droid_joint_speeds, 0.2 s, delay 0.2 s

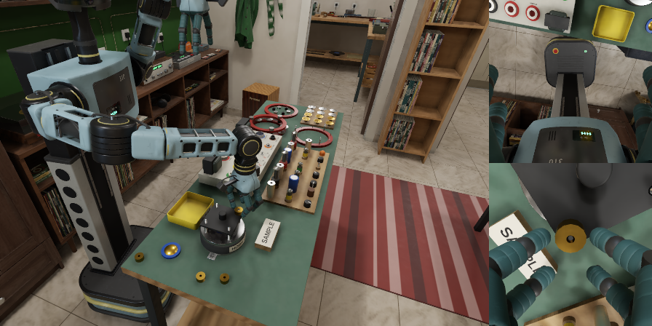R joints 94 27 -105 62 -81 80 72, 595 -194 104, 0 0 -100, -79 61 0, 31, tips 19 -23 131, 19 23 132, -19 22 131, -19 -22 131. L joints 154 -6 -128 47 -18 111 -46, 412 0 510, 0 0 -100, 0 -100 0, 112, tips 19 66 131, 19 -66 131, -19 -66 131, -19 66 131. Torso joints 674. Base. Camera 702 -811 680, -14 82 -56, 98 19 3

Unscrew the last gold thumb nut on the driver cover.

[0.08, 0.08, -0.16, 0.03, 0.13, -0.07, 2.12, 0.82, 0.000, 0.025, 0.002, 0.000, -0.033, 0.000, 0.000, -0.025, 0.000, 0.000, 0.025, 0.000, 0.00, 0.00, 0.00, 0.00, 0.00, 0.00, 0.00, 0.00, 0.000, 0.000, 0.000, 0.000, 0.000, 0.000, 0.000, 0.000, 0.000, 0.000, 0.000, 0.000, 0.000, 0.000, 0.000, 0.00]
